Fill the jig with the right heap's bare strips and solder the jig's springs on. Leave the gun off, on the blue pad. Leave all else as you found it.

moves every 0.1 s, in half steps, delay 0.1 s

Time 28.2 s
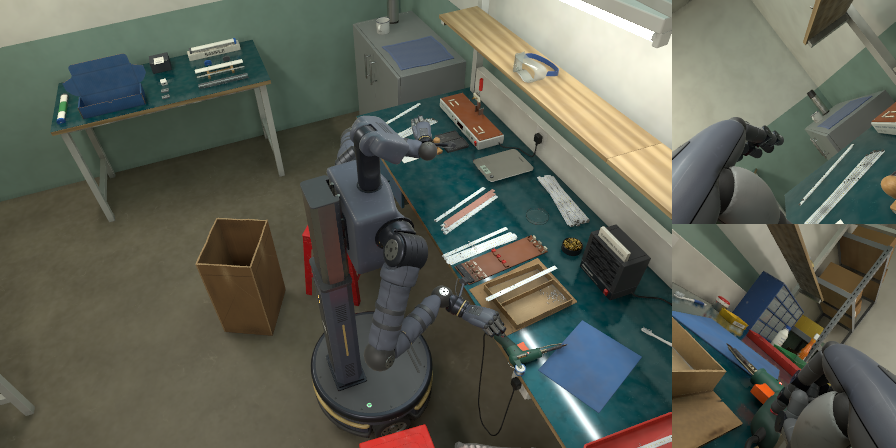C544 R598871497556574463561433458000t521544580i517549625m506543574r490541566l478539560e498848468 L557830726497571571503571429096t515512623i521394624m504394625r487393622l472396602e482810696

R500502500i501496499
Ri501495498
hold
R500488500i500497499
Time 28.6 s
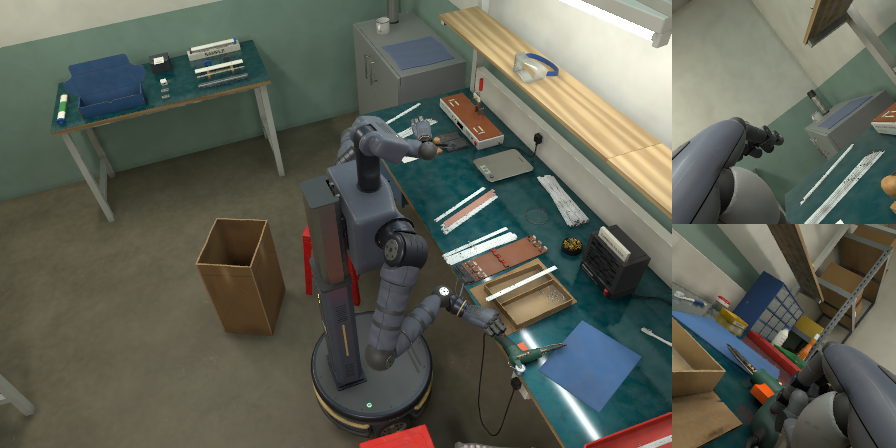C544 R598871497556574462561433458000t521544580i518548625m506543574r490541566l478539560e499848468 L557830726497571570503571429096t515512623i521394624m504394625r487393622l472396602e482810696

R500468500i499499500
R500436500i500497499
R500414500i500501500e513500495
R500434500
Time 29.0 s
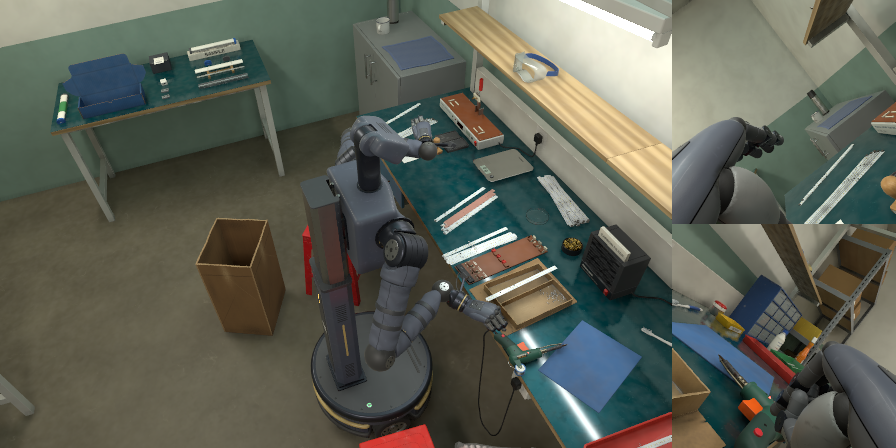C544 R598861497555574463561433458000t521544580i518546624m506543574r490541566l478539560e499848468 L557830726497571571503571429096t515512623i521394624m504394625r487393622l472396602e482810696

R500472498
hold
hold
R519492537500492500500
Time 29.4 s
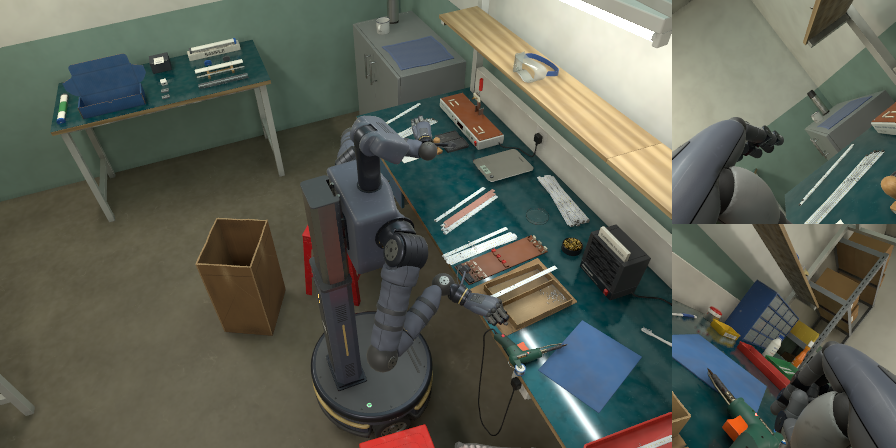C544 R598855497555574463561433458000t521544580i517548624m506543574r490541566l478539560e500848467 L557830726497571571503571429096t515512623i521394624m504394625r487393622l472396602e482810696

R539484574500484502500
R548478588500482502500e568546554
R548480588500482502500e568538552
R546480588500482500500e566532555
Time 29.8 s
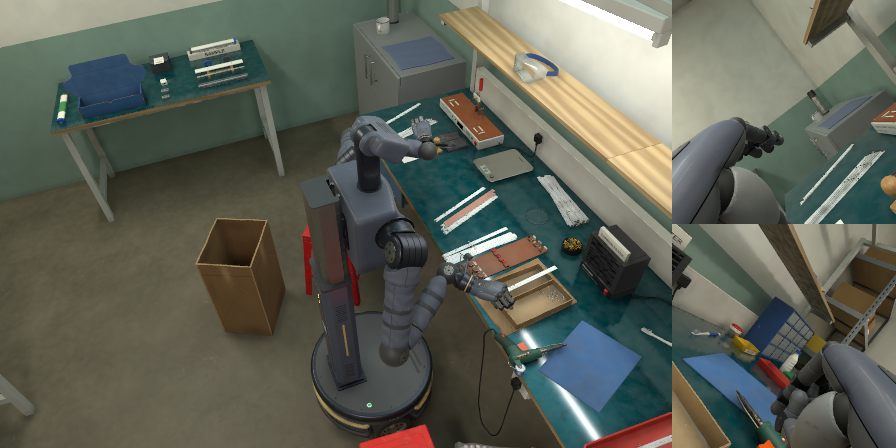C544 R606851512558575468566434465000t521544580i517548624m506543574r490541566l478539560e510855475 L557830726496571570503571429096t515512623i521394624m504394625r487393622l472396602e482810696

R545480586502480500500e563526557
R545480586502480502500e561520557
R547482586500480502500e561516557
R546484588500480500500e561510557
